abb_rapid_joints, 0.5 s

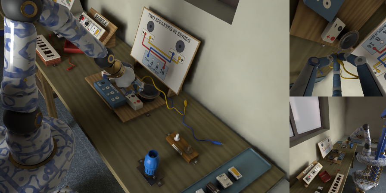R joints -27 11 -39 132 -13 3 15, 514 -108 134, 55 -23 -80, 80 -12 59, 7, tips 0 -11 146, 11 3 145, -12 3 145. Torso joints 499. Base. Camera -201 -609 850, 64 41 -65, 59 -80 8
MoveAbsJ [-26.6,11.3,-38.6,132.3,-13.4,2.9,15.2], vmax, fine, tool0;
g_MoveTo 7.1;
Set_thumb [0.0,-10.8,145.8];
Set_index [11.1,2.9,144.9];
Set_middle [-12.0,3.4,145.1];
Set_torso [498.9];
Set_base [0.0,0.0,0.0];

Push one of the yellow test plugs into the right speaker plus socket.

MoveAbsJ [-14.0,18.6,-25.7,133.5,-10.6,-10.8,17.6], vmax, fine, tool0;
g_MoveTo 0.5;
Set_thumb [0.0,-8.7,144.8];
Set_index [-2.3,-0.3,138.3];
Set_middle [1.0,1.1,139.0];
